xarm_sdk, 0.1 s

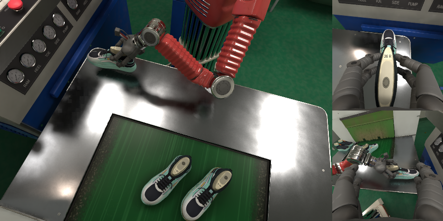R 471 -14 321, 46 74 -49, 79 -59 -17, 126, tips 18 -74 147, 18 74 147, -18 74 147, -18 -74 147. L 565 83 117, 56 -45 -69, -63 -78 0, 24, tips 18 21 144, 18 -19 144, -18 -28 145, -18 27 145. Camera 654 645 753, -22 -33 -92, -88 48 4
right.set_servo_cartesian([470.7, -14.0, 320.8, -161.2, -59.0, 36.8])
right.set_gripper_position(850)
right.move_thumb(18.4, -73.8, 146.7)
right.move_index(18.4, 73.6, 146.7)
right.move_middle(-18.4, 73.6, 146.7)
right.move_ring(-18.4, -73.6, 146.7)
left.set_servo_cartesian([565.4, 83.0, 116.6, 179.9, -46.1, -38.7])
left.set_gripper_position(159)
left.move_thumb(18.1, 21.0, 144.3)
left.move_index(18.4, -18.6, 144.4)
left.move_middle(-18.4, -27.6, 145.2)
left.move_ring(-18.4, 26.6, 144.6)

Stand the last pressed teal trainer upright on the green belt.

right.set_servo_cartesian([470.1, -14.0, 320.9, -161.3, -59.0, 36.9])
left.set_servo_cartesian([564.9, 83.0, 118.9, 179.9, -46.5, -38.7])
left.set_gripper_position(59)
left.move_thumb(18.4, -3.7, 132.4)
left.move_index(18.4, 16.7, 123.7)
left.move_middle(-18.4, 11.8, 126.6)
left.move_ring(-18.4, -11.4, 126.6)
